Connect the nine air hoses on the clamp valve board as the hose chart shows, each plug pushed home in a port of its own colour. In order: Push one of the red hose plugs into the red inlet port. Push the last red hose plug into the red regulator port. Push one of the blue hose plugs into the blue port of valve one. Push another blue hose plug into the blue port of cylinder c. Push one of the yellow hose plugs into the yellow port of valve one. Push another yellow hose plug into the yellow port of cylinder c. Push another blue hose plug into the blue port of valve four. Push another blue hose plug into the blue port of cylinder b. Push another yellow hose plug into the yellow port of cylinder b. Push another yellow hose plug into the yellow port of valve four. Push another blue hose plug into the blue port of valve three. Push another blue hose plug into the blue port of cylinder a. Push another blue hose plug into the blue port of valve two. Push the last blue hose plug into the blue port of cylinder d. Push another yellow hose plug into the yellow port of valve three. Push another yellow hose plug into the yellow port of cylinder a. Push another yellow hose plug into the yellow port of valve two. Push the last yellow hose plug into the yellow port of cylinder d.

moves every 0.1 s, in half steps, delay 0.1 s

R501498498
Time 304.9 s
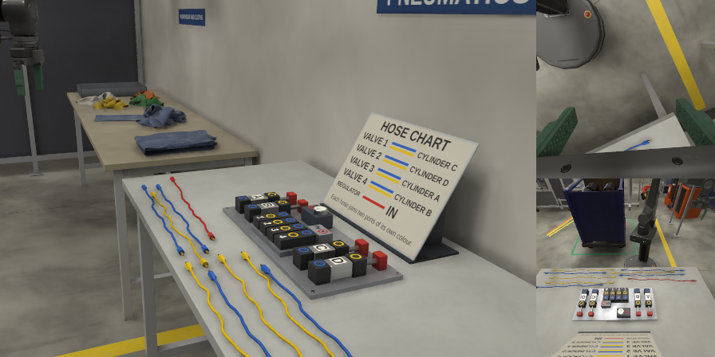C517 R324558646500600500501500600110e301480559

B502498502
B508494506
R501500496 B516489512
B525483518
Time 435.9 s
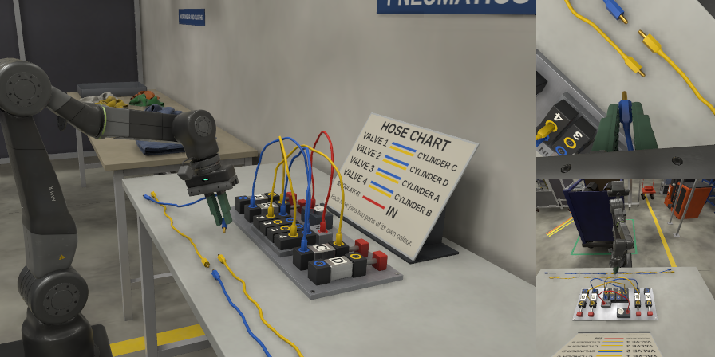C517 R480617539530595499411528536013e384534500

R544496512531520490500
R545496513531520490500
R545496513532520490500
R545496513532520490500
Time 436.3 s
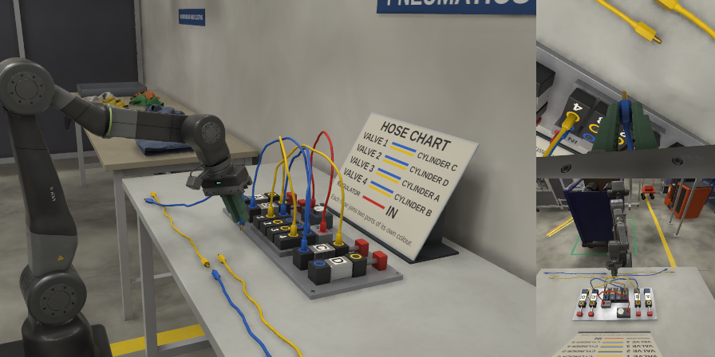C517 R490616542538591516420523556013e386534502

R545496513531520490500
R545498515531520490500
R545498515531520490500
R545498513531520490500
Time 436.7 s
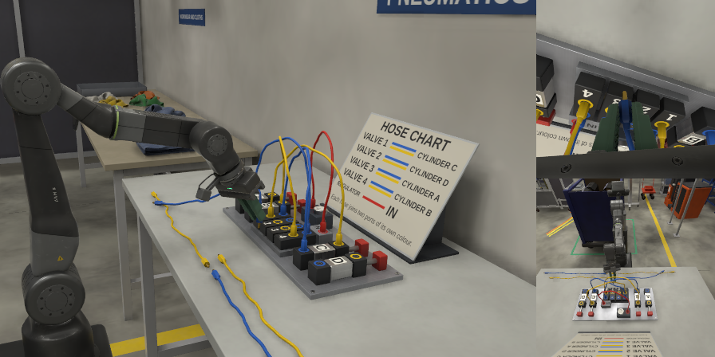C517 R500616545547583529432514572013e390534504

R543498514531520490500
R543498516531520490500
R543498516523514492500
R545500515513508495500
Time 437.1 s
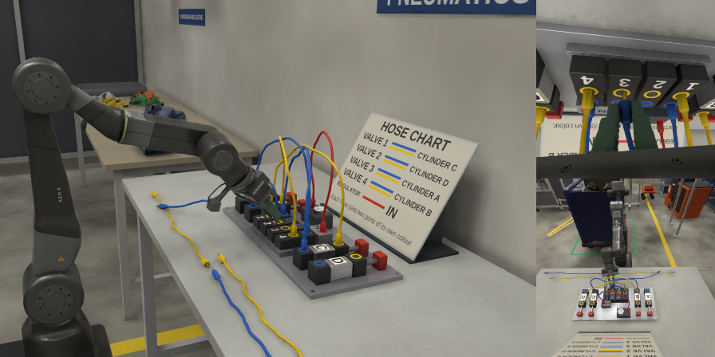C517 R510615549557572539443501582013e395534506

R546500517
R542502518
R537502517
R533504514
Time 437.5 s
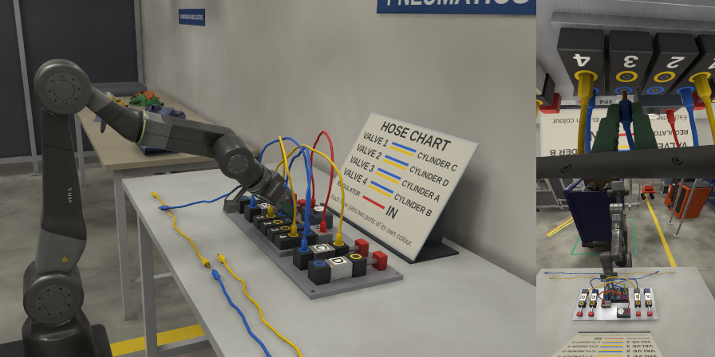C517 R520616553558571539444500583013e404535510

R518502508
hold
R498498500
hold
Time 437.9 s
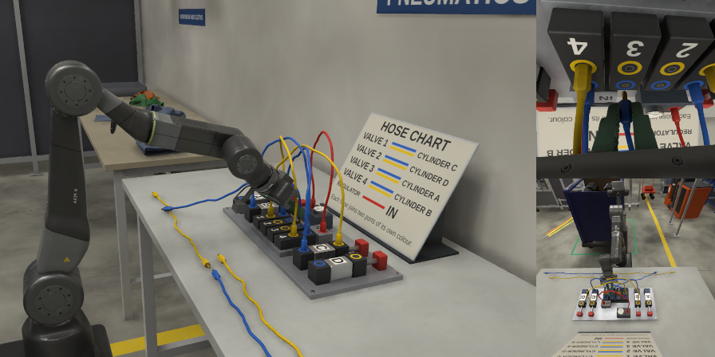C517 R522616554558571539444500583013e406536511

hold
hold
hold
R496498501
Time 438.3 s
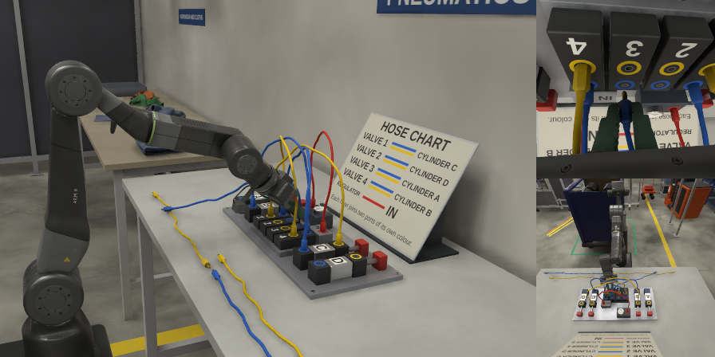C517 R522616554558571539444500583013e406536511

hold
hold
hold
hold
